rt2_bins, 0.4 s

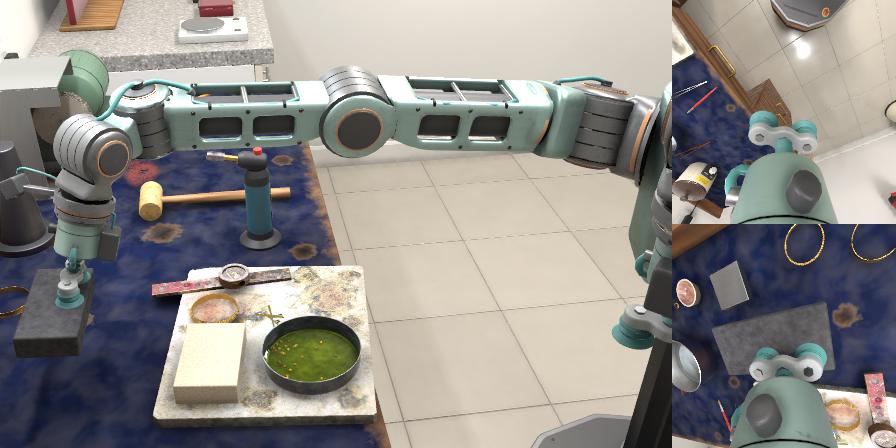R 676 -663 104, 36 -5 -93, -67 -71 -22, 0. L 555 -22 272, 0 0 -100, 0 100 0, 40. Camera 1065 35 666, -68 -50 -53, -59 80 0

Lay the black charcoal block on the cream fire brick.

0 121 142 127 128 128 127 255 128 128 128 128 128 128 0
